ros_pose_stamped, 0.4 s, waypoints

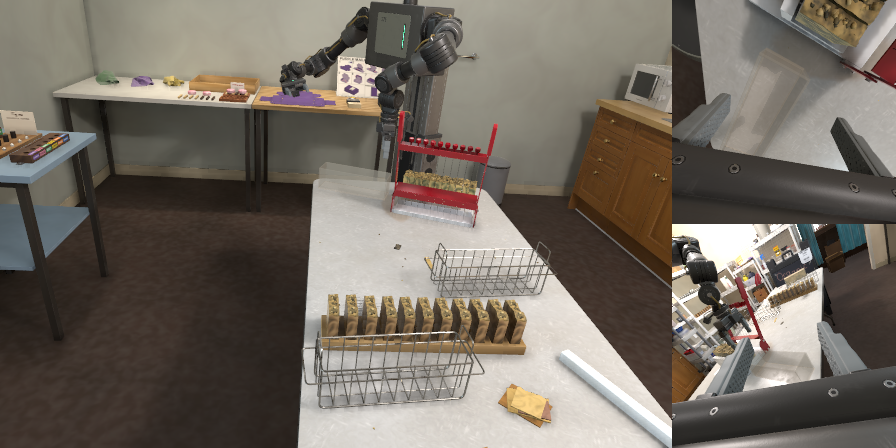R 481 -185 344, 30 95 -5, 92 -30 -24, 70. L 352 296 200, -1 0 -100, 60 80 -1, 110. Base. Camera 1548 1654 750, -52 -73 -44, -83 56 7
right_pose: {position: {x: 0.4815, y: -0.1846, z: 0.3443}, orientation: {x: -0.632, y: -0.355, z: -0.502, w: 0.472}}
right_gripper: {position: 0.0697}
left_pose: {position: {x: 0.3524, y: 0.2958, z: 0.2001}, orientation: {x: -0.317, y: -0.948, z: 0.002, w: 0.002}}
left_gripper: {position: 0.1099}
base: {forward: 0.0000, left: 0.0000, turn_left: 0.000}

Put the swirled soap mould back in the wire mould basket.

right_pose: {position: {x: 0.4815, y: -0.1841, z: 0.3444}, orientation: {x: -0.632, y: -0.356, z: -0.502, w: 0.472}}
left_pose: {position: {x: 0.3519, y: 0.2965, z: 0.2001}, orientation: {x: -0.317, y: -0.948, z: 0.002, w: 0.002}}
base: {forward: 0.0000, left: 0.0000, turn_left: -0.173}
